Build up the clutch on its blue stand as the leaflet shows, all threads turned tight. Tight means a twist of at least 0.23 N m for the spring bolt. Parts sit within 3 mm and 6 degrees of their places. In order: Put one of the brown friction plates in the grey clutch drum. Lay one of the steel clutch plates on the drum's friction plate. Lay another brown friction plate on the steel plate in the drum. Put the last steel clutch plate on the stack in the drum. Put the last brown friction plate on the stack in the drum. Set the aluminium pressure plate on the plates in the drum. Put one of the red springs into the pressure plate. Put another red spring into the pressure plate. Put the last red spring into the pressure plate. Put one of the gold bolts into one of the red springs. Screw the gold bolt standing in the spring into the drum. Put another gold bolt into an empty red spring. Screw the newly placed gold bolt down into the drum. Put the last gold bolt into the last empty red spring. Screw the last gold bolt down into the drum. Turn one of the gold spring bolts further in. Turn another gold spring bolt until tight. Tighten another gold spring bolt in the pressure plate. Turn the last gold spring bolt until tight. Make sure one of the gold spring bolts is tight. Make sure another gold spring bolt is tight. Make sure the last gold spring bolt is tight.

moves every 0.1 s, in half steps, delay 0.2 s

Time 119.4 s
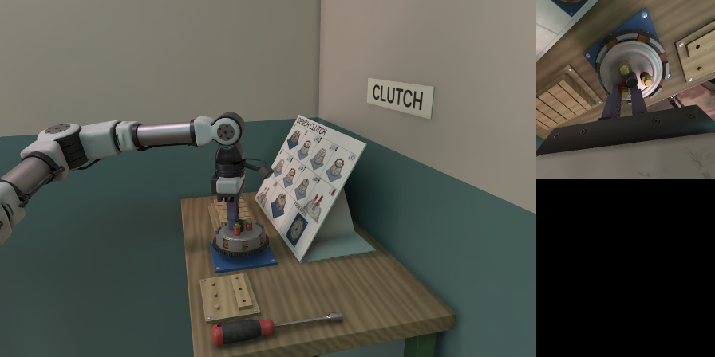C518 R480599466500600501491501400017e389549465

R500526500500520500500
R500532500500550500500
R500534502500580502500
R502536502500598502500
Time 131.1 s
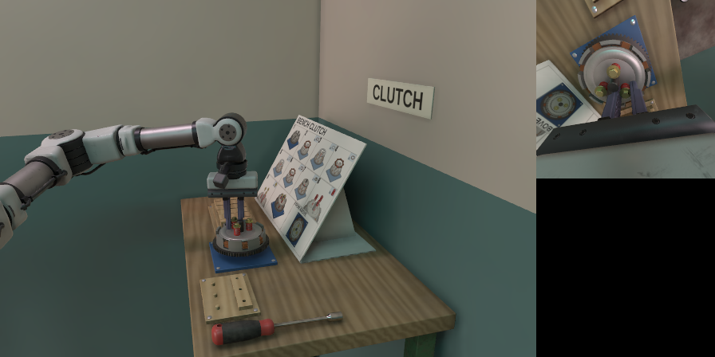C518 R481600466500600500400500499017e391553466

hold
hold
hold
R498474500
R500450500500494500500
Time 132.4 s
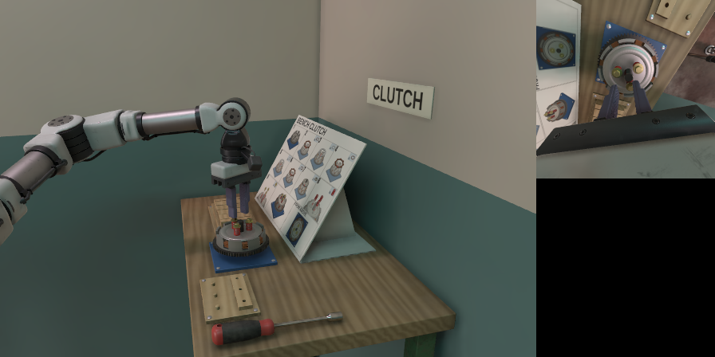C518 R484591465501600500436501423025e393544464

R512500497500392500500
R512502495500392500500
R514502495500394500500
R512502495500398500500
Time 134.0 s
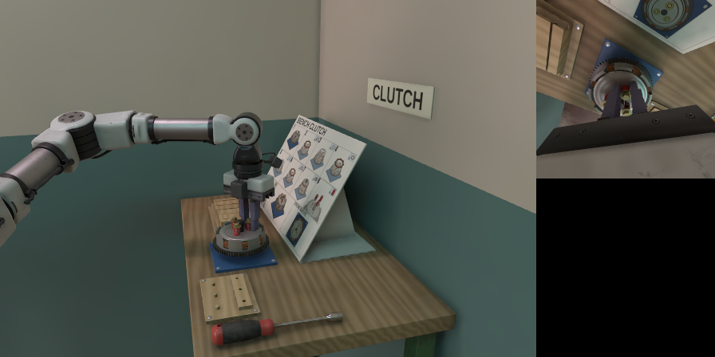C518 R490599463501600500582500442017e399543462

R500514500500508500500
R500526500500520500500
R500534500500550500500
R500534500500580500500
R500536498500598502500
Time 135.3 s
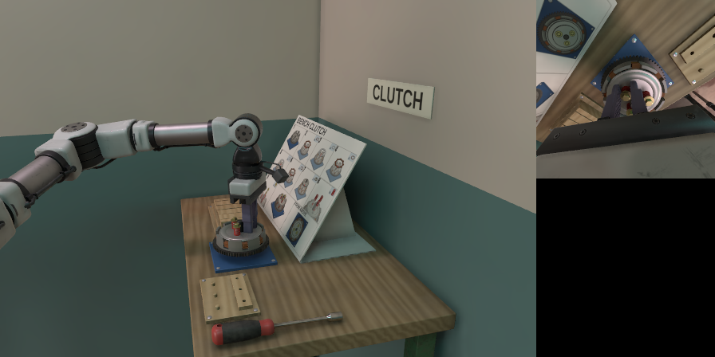C518 R490600463501600500467500405017e400549464

R500496500500502500500
R500496500
hold
hold
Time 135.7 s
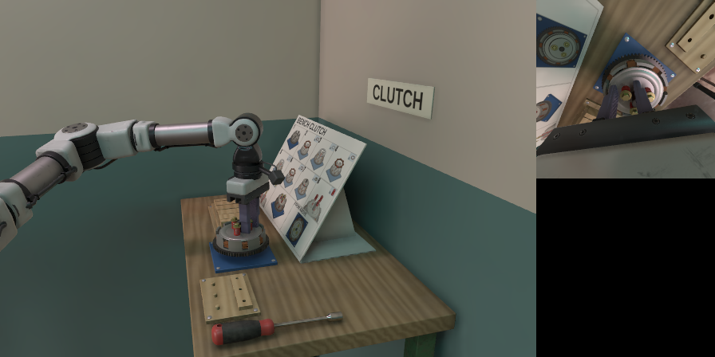C518 R490599462501600500451500413027e399549464

hold
hold
R500500502500458500500
R500500502500418500500
R500500504500400500500
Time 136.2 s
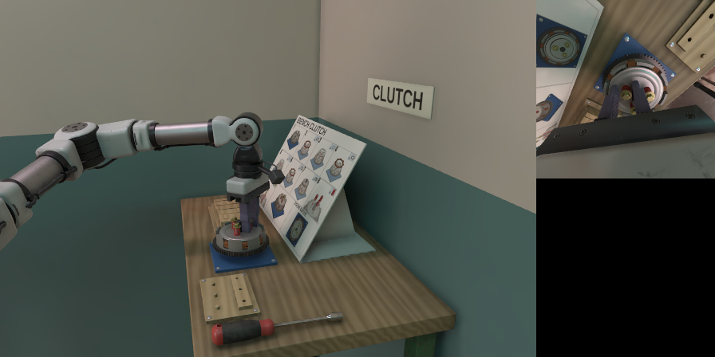C518 R490599462501600500453501412024e399549464

R500500502500400500500
R500500502500400500500
R500500502500400500497
R500500504500398500497
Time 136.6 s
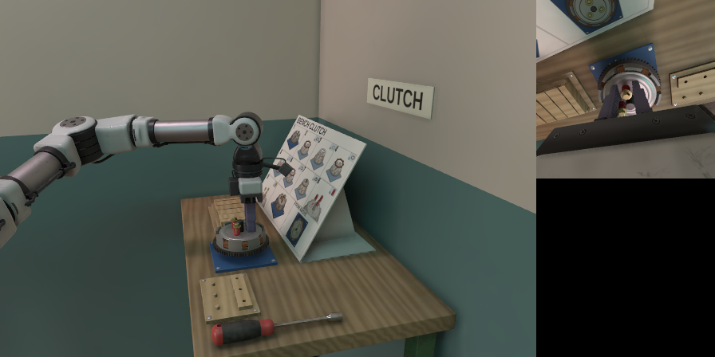C518 R490599463501600500522500403024e399545463

R498500502500404500500
R498502502500440500479
R500500500500478500500
hold
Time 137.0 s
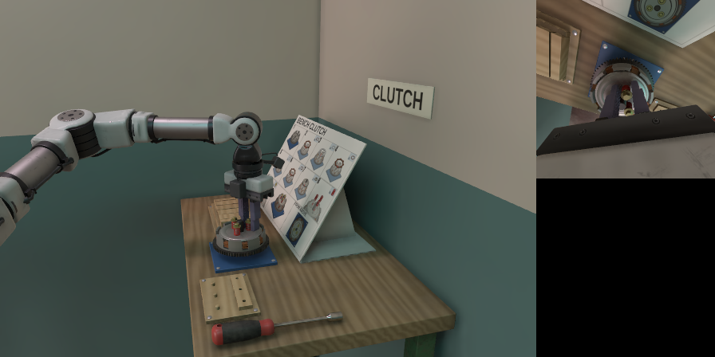C518 R490599464500600500576500435021e399542462

R500502500
R500514500500508500500
R500526500500520500500
R500534500500550500500
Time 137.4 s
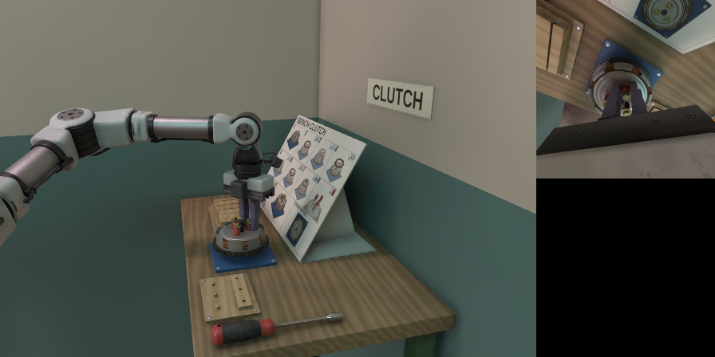C518 R490599463501600500582500442017e399541462

R500534500500580502500
R500534500500598502500
R500534498500604502500
R500534498500604500500
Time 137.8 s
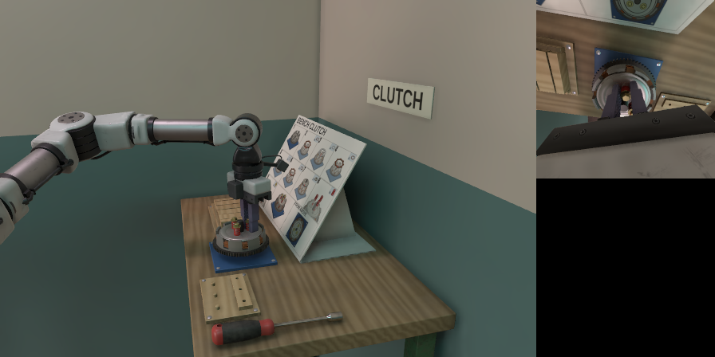C518 R490600463501600500552500415017e399543462

R500534498500604500500
R500534498500602500500
R498532498500590502500
R498516500500558502500
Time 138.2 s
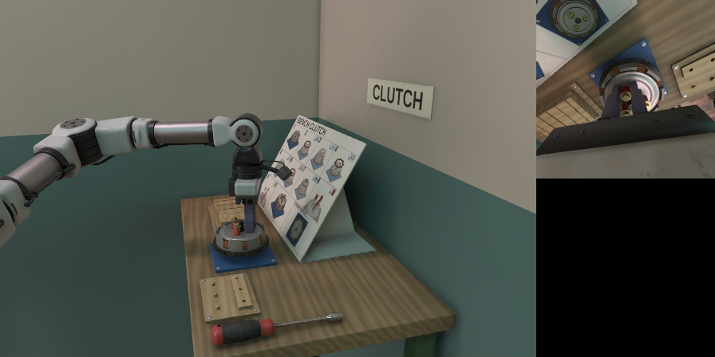C518 R490600463501600500483500402017e399547463

R498500500500526500510
R498496502500506500508
R498494502
hold
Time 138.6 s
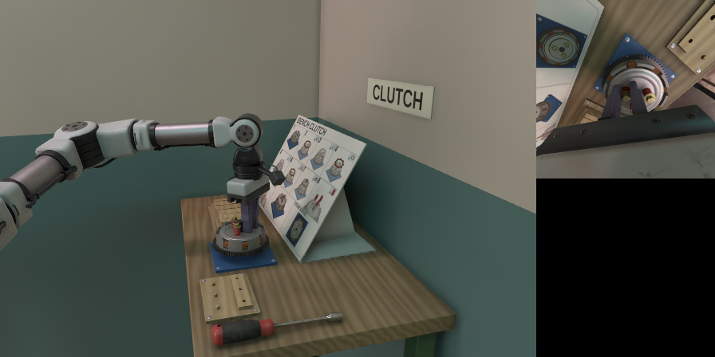C518 R490600462501600500451500413017e399548464

hold
hold
hold
hold
R500500500500460500500
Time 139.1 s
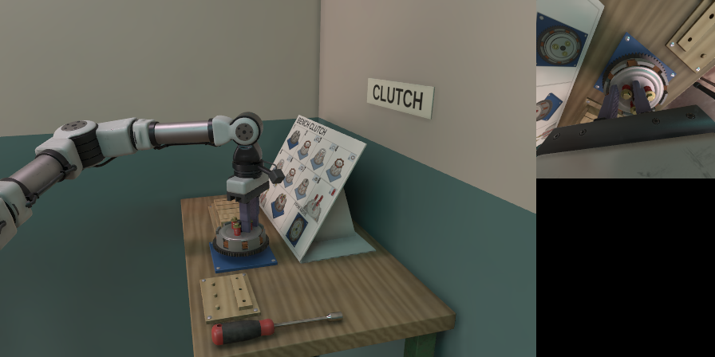C518 R490599463500600500451500413025e399548464

R502500500500420500500e500494498
R502500500500400500500
R502502502500400500500
R500500502500400500500
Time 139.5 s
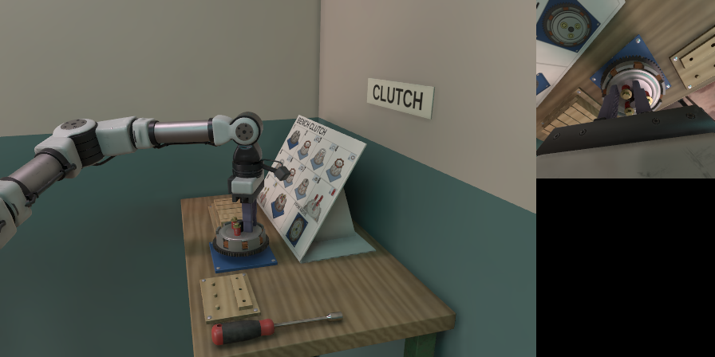C518 R490599463500600500477500403025e399547463

R498500502500398500497
R498500502500398500500
R498502502500406500500
R500502502500440500500
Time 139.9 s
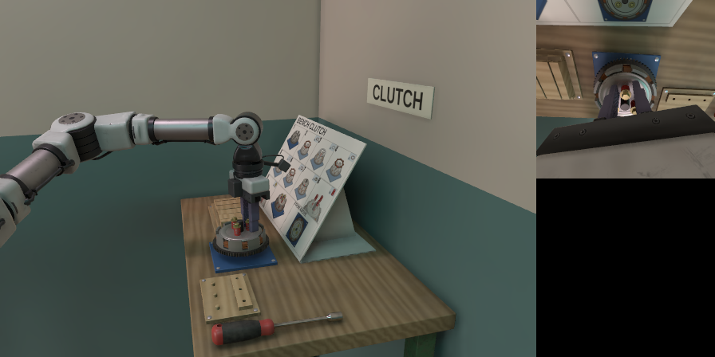C518 R490599463501600500548500412025e399543462

R500500502500478500478
R500500500
hold
hold
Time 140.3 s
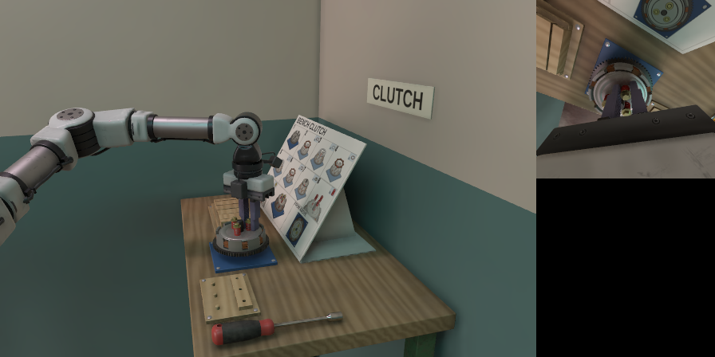C518 R490599463501600500582499442017e399541462

R500502500
R500514500500508500500
R500526500500520500500
R500532498500550500500
R500534498500580502500
R502534498500598502500
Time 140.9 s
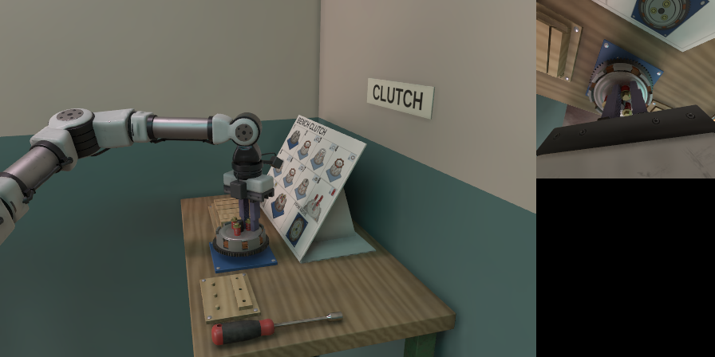C518 R490600463501600501578499437017e399542462

R502534498500604500500
R502534498500606500500
R502534498500604500500
R502534498500600500500
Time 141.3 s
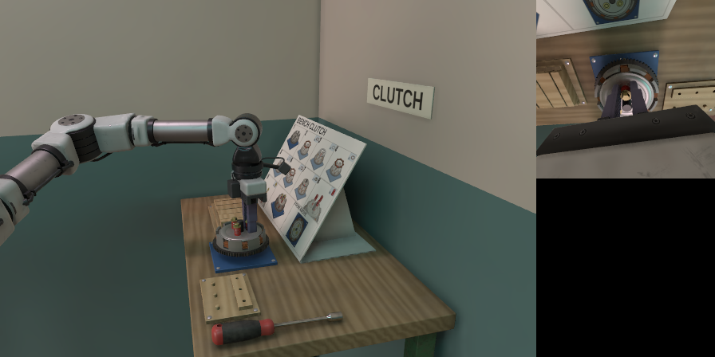C518 R490600463501600501527500404017e399545463

R500532498500590502500
R500516498500558502500
R500500498500524500510
R500496498500506500507
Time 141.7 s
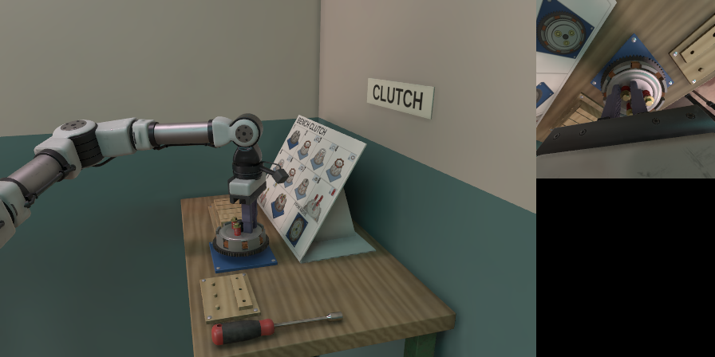C518 R490600463501600501460501408017e400548463

R500494500
hold
hold
hold
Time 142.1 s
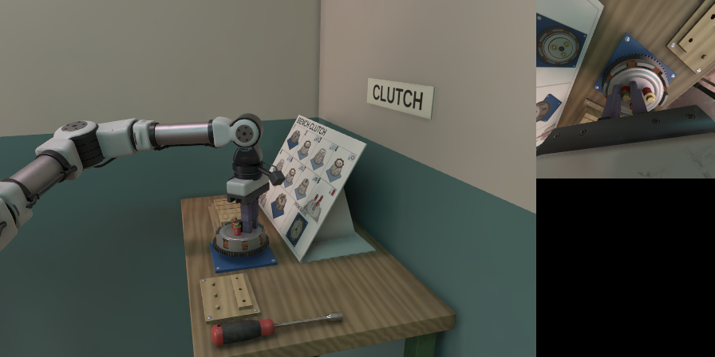C518 R490600462500600500452501412020e399548463

hold
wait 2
R500472500
R500450498500494500500
R496456496500460500500
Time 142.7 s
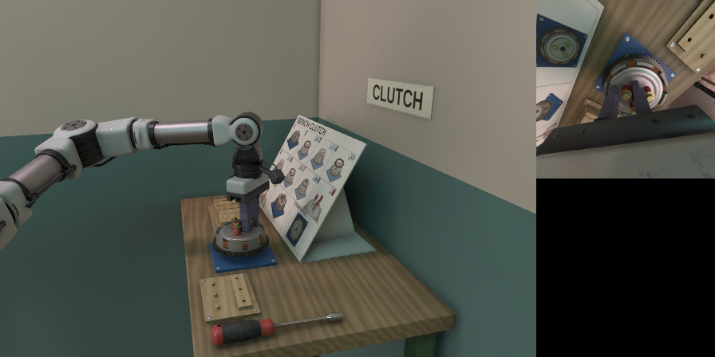C518 R490599462501600501451501413024e399547463

R492482493500422500500
R490498493500400500500
R491500491500394500500
R489500489500392500500
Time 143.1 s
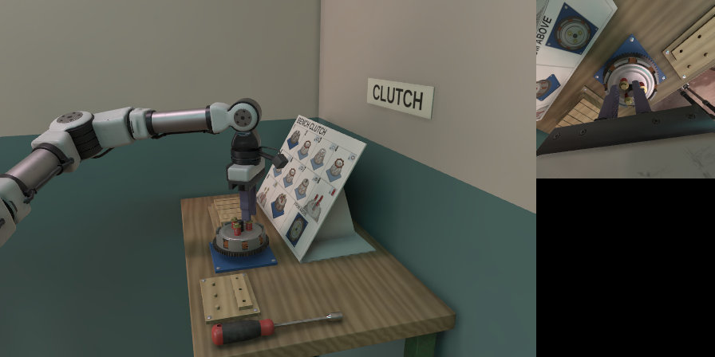C518 R489591462501600501477501403024e399542462

R489500491500392500500
R489500491500392500500e488496501
R489500489500392500500e490508505
R489502491500392500500e490498501
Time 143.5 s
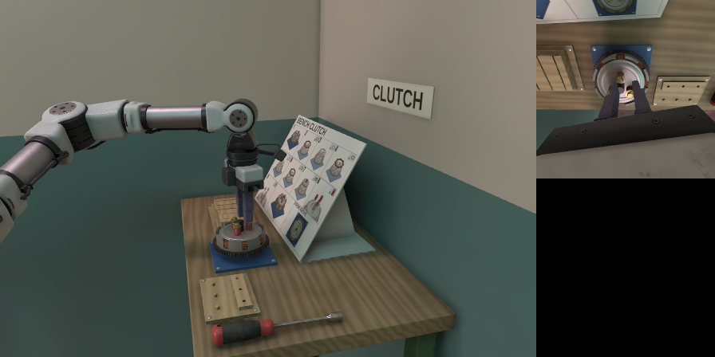C518 R487591460500600501552500415024e396537461

R491500491500392500500e490504503
R491500491500394500500e490504503
R491502491500398500500e490494499
R491504491500416500500e492504501
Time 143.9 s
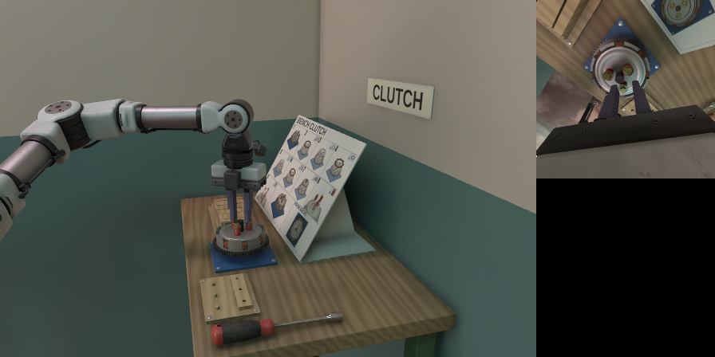C518 R485591458500600501597500476024e394537461

R494504494500436500500e496516506
R498506498500464500500
R500510500
R498530500
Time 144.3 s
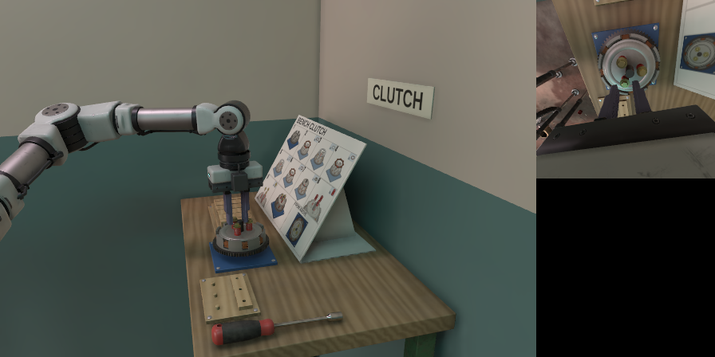C518 R483592456501600501593499537024e392539462

R500546500500500500497
R500536500
R500512500500502500476
hold
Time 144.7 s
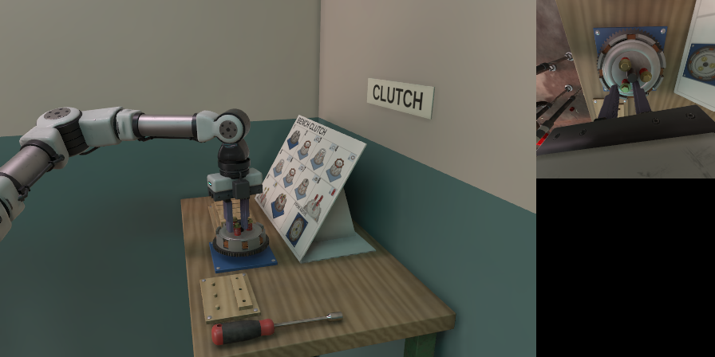C518 R483598456500600501591499542024e392541463

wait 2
R500500500
R500512500500506500500
R500524500500520500500
R498532500500550500500
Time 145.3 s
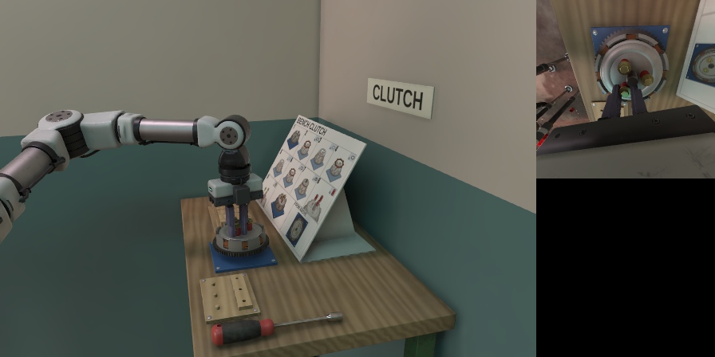C518 R483599456500600501591499541017e392542463

R498534500498580502500
R498534502500596500500
R498534502500602500500
R498534504500604500500
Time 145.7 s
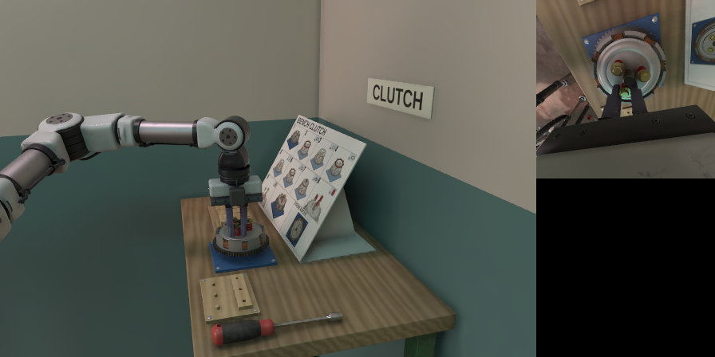C518 R483600456501600501599499510017e393544464

R498534504500604500500
R500534504500600500500
R500532504500588502500
R502516504500556500500
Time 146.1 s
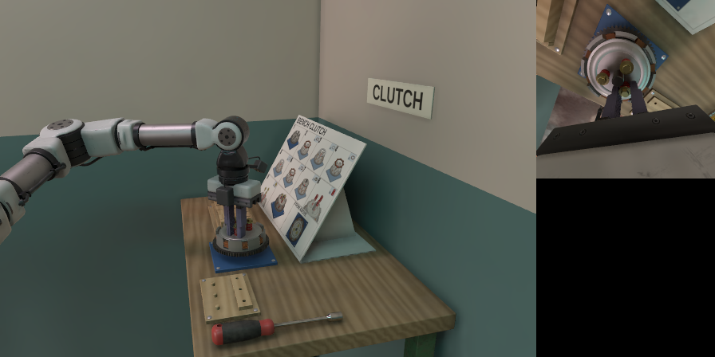C518 R482600456501600501582499442017e392548465

R502500502500524500510
R502496502500508500508
R502494502
hold
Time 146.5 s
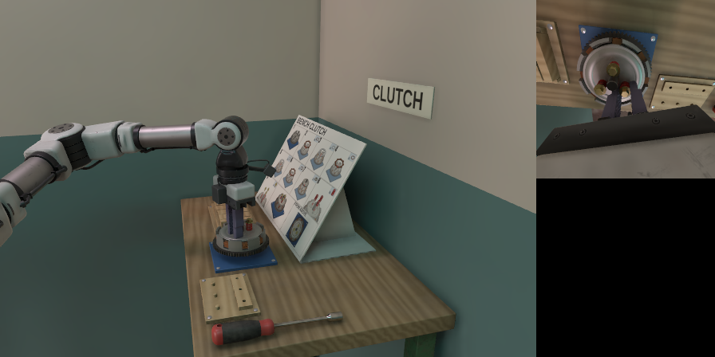C518 R482600456500600500552500415017e392549465

hold
hold
hold
hold
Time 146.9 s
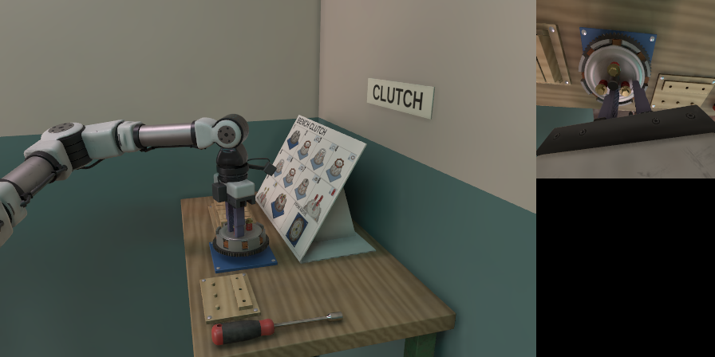C518 R482599456501600500551500414025e392549465

R502500498500458500500
R502500498500418500500e502492498
R502500498500400500500
R502502498500400500500
R502502498500398500500
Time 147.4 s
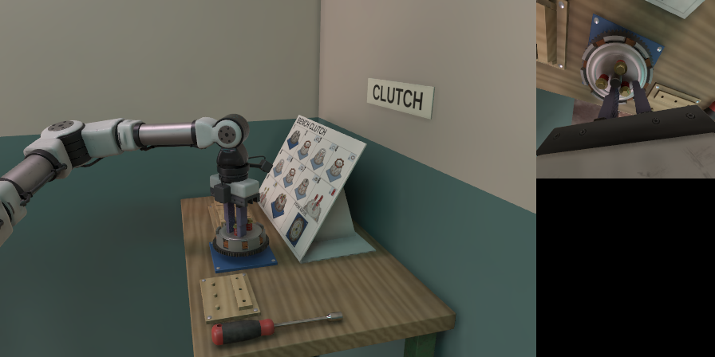C518 R482599456501600500573500432025e392548465

R502502498500398500497
R502500500500400500500
R502500502500406500500
R502500500500440500478
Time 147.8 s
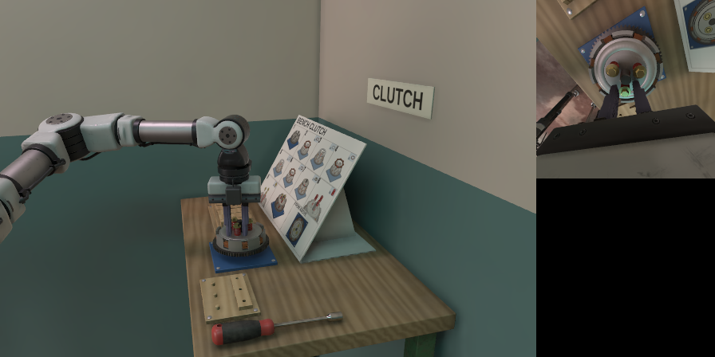C518 R483599456501600500600499507024e392544464

R502500500500476500500
hold
R500504500500502500500
R500514500500508500500
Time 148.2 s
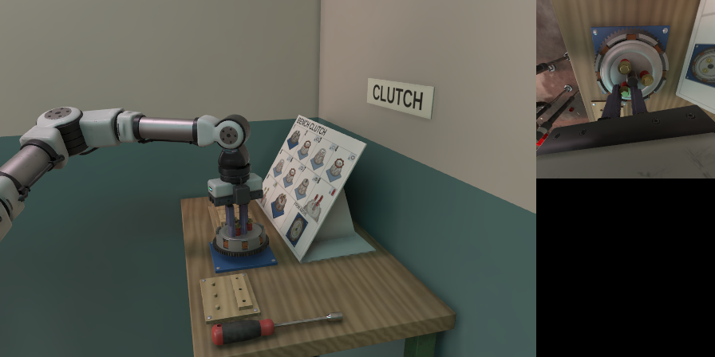C518 R483599456501600501591499542017e392540463

R500526500500520500500
R500534500500550500500
R498534500500580502500
R498536502500598500500
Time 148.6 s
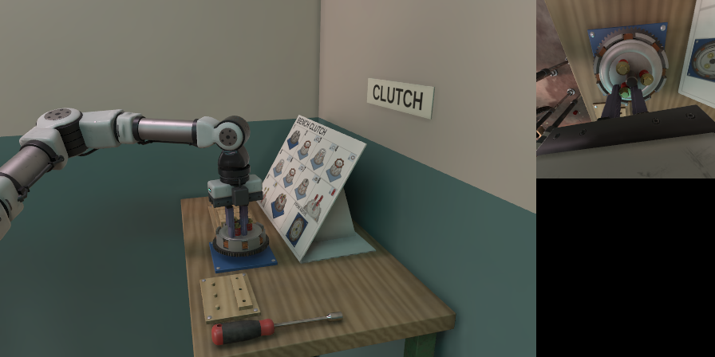C518 R483600456501600501594499533017e392541463

R498536504500604500500e493544511
R500536506500604500500
R499536508500604500500
R501536508502602500500
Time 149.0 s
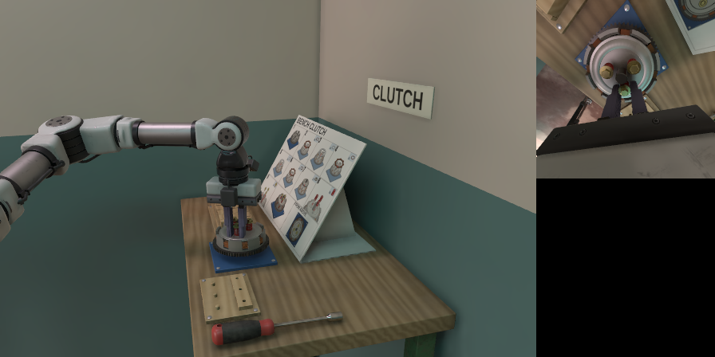C518 R482600455501600501594500467017e392545464

R502532506500590502500
R504516504500556500500
R506502504500524500510
R504496502500508500508
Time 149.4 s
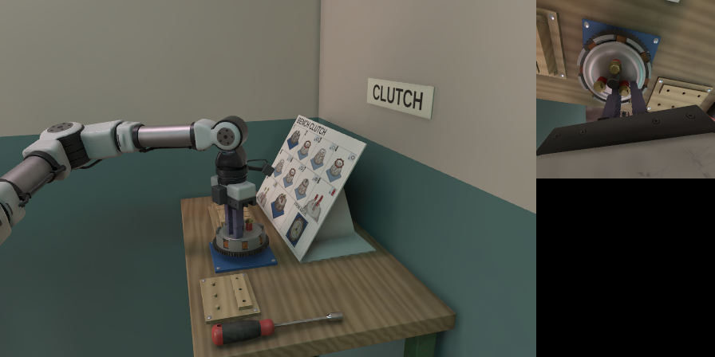C518 R482600456501600501556500417017e392549465

hold
R506494502
hold
R500500500
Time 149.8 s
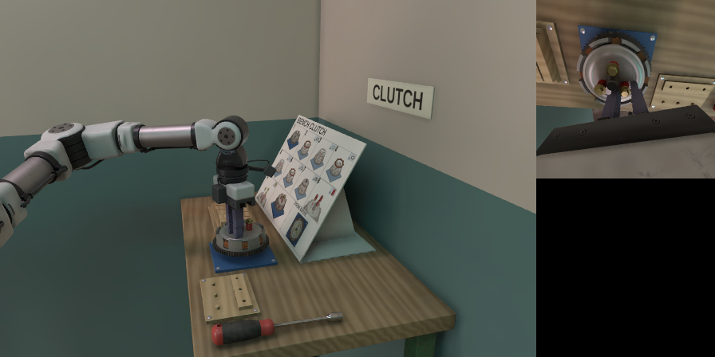C518 R482599456500600500551500414025e392549465

hold
hold
hold
R500496500500470500500
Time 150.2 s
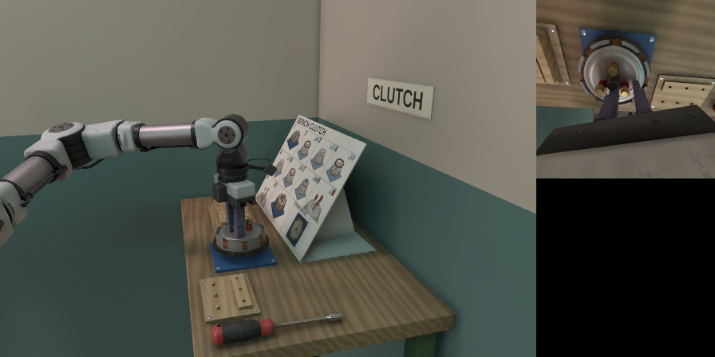C518 R482599456501600500551500414025e392549465

R502492498500438500500
R502488498500414500500
R502488498500404500500
R502486498500400500500
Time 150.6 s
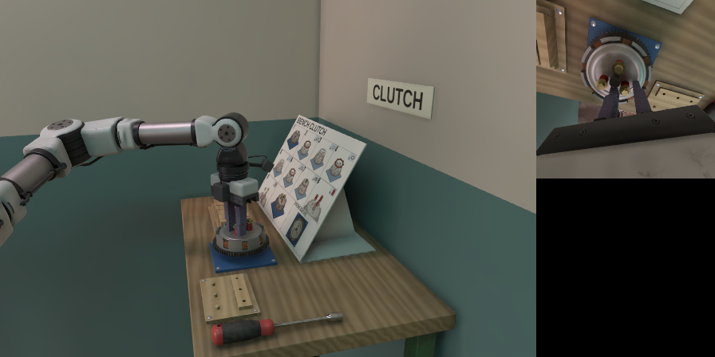C518 R482598456501600500568500427025e392547464

R502486498500400500500
R502488498500408500500e503476492
R502490498500424500491e502484494
R500494498500454500500
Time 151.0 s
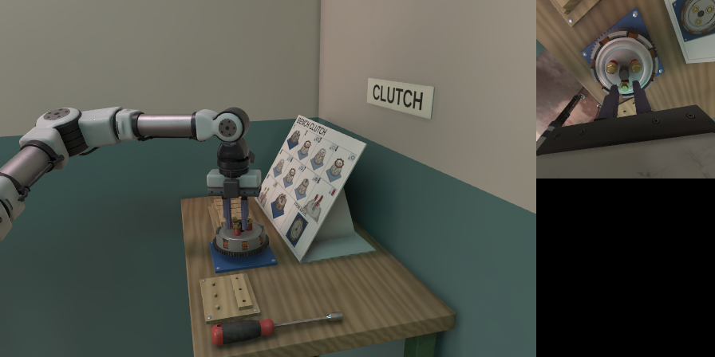C518 R483595456501600501600499497025e392541463

hold
hold
hold
R500504502
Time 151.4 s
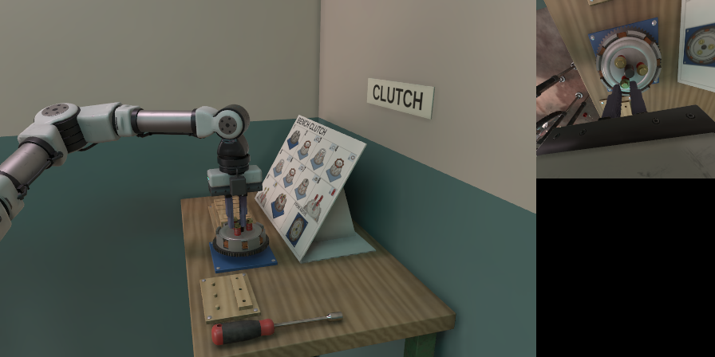C518 R483594455501600501597499525016e392538462

R500506500500500500484
hold
hold
hold
R500506500
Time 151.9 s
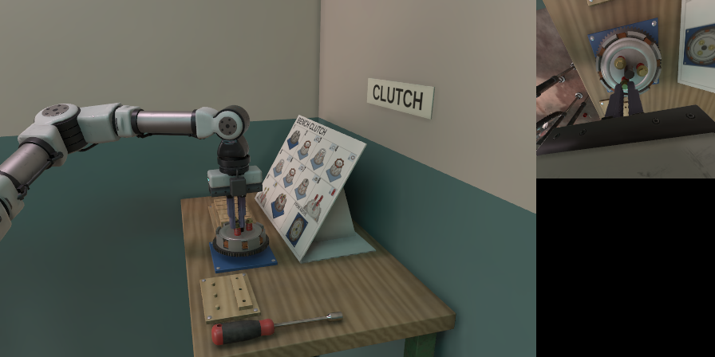C518 R483594455501600501597499525009e392539462

R500524500
R500540500500504500500
R498542500498520502500
R498542500498538504500
R498542500498548504500
R498538500498548502500
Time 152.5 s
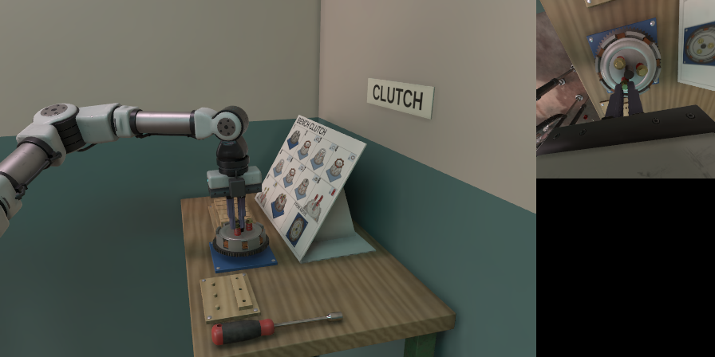C518 R483594455502600502597498523009e392539462

R498522500496532502500
R498504500496514502510
R498500500498504502509
R500498500
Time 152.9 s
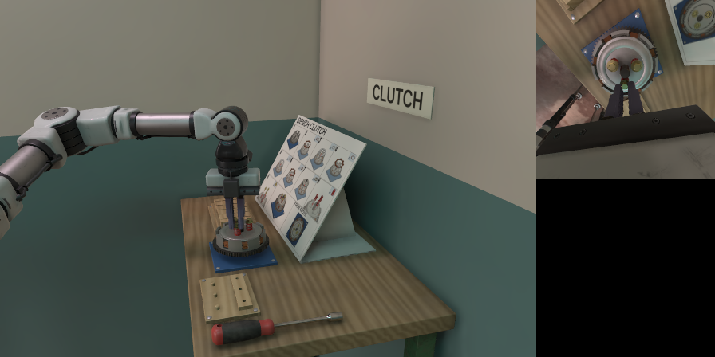C518 R483594455502600502600499492010e392541463

hold
hold
hold
R500500500
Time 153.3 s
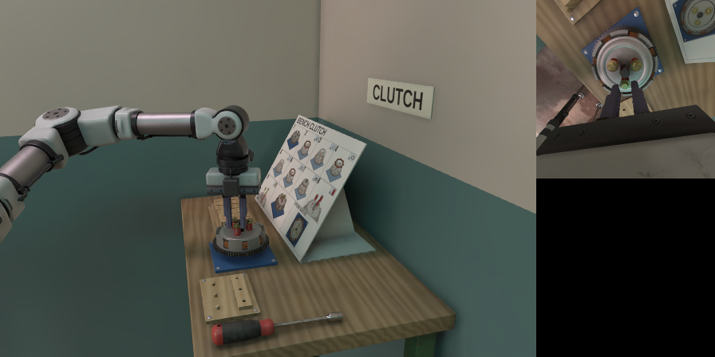C518 R483594455501600501600499490019e392541463

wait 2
R500490500
R502482502500504500497
R509484511500528500500
R519492520500556500500
